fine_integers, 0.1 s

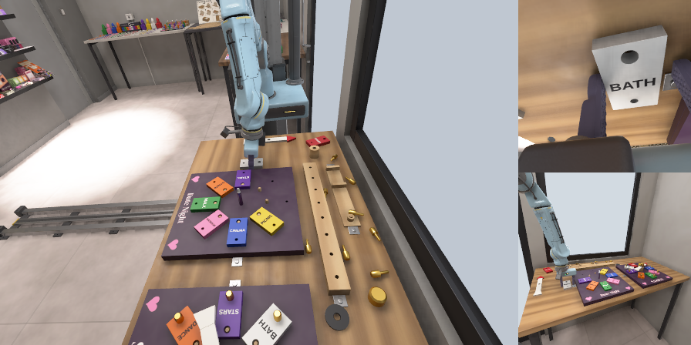R 488 -31 -5, -1 -12 -99, 100 -4 0, 54. Base. Camera 1169 35 471, -78 -6 -62, 1 99 -10
48761,-3105,-511,22011,21220,-1352,5403,0,0,0

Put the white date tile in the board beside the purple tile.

48766,-3099,-613,22017,21217,-1358,4004,0,2,0
